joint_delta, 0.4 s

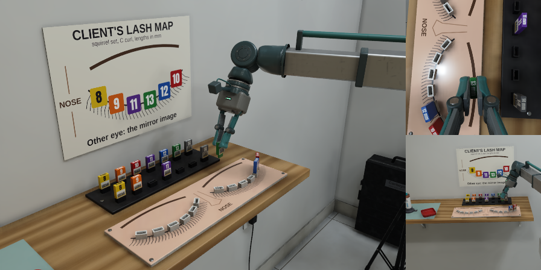R joints -20 91 174 149 27 -83 104, 778 377 91, -3 48 -88, 100 8 0, 8. Torso joints 655. Camera 215 1049 461, 63 -68 -37, -73 -68 -1

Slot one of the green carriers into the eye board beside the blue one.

R493487462463503501475492
